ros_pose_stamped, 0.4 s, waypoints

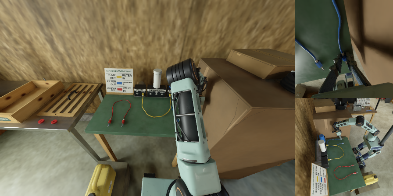R 482 -163 23, -31 0 -95, 2 -100 0, 17. Base. Head 3 41. Camera 4 140 615, 76 4 -65, 6 -100 0
pose: {position: {x: 0.4817, y: -0.1627, z: 0.0234}, orientation: {x: -0.988, y: -0.008, z: 0.155, w: 0.000}}
gripper: {position: 0.0171}
base: {forward: 0.0000, left: 0.0000, turn_left: 0.000}
head: {pan: 0.056, tilt: 0.708}

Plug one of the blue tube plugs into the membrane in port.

pose: {position: {x: 0.4856, y: -0.1518, z: 0.0696}, orientation: {x: -0.986, y: -0.058, z: 0.155, w: -0.004}}
gripper: {position: 0.0000}
base: {forward: -0.0001, left: 0.0001, turn_left: 0.000}
head: {pan: 0.054, tilt: 0.708}
